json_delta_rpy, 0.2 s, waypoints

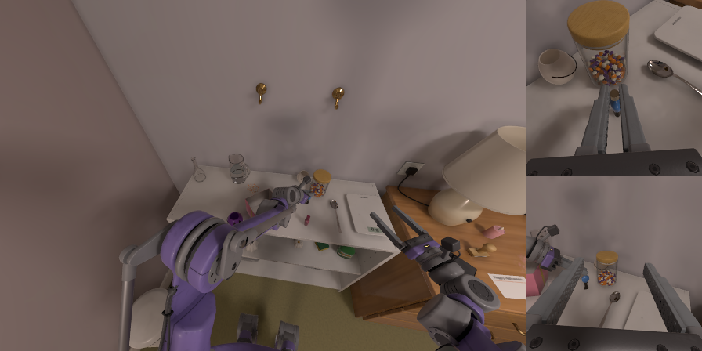R 410 -322 246, 89 46 -7, 46 -89 -5, 80. L 583 -114 84, 62 -51 -59, -63 -77 0, 12. Camera 38 14 743, 68 12 -72, 18 -98 0

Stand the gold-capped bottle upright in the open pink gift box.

{"right": {"position": {"x": 0.0, "y": 0.1, "z": 0.0}}, "left": {"position": {"x": 0.0, "y": 0.0, "z": 12.0}, "grip": 0.10}}
